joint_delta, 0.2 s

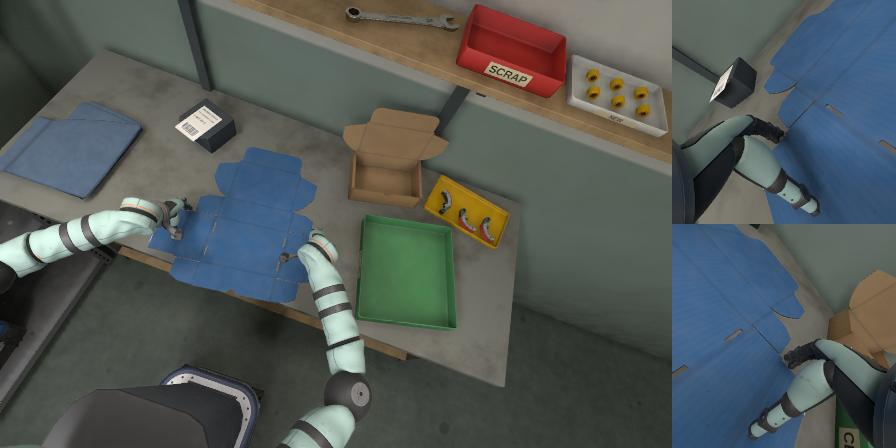R joints 63 42 -51 71 73 -74 52, 635 -204 868, -11 -2 -99, 98 13 -11, 81, tips 13 -10 103, 18 89 104, 3 85 106. L joints 59 40 -50 86 66 -93 86, 588 166 868, -11 -1 -99, -99 -12 11, 81, tips 13 10 103, 18 -89 104, 4 -87 106. Torso joints 249. Base. Camera 313 -237 1757, 43 -1 -90, 30 -94 15

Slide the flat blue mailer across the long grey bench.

R503493501476508506481500t500500500i500500500m501502499 L507488497478505501493500t500500500i500500500m500504501 B489516487
